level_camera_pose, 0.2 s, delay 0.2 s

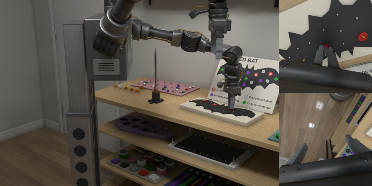R 266 229 1217, 0 100 0, 6 0 100, 110. L 486 633 1793, 0 100 0, -23 0 97, 13. Base. Camera 679, -1 29 96, 100 2 0
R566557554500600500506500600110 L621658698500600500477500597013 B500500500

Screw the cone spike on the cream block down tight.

L621658698500600500506500600000
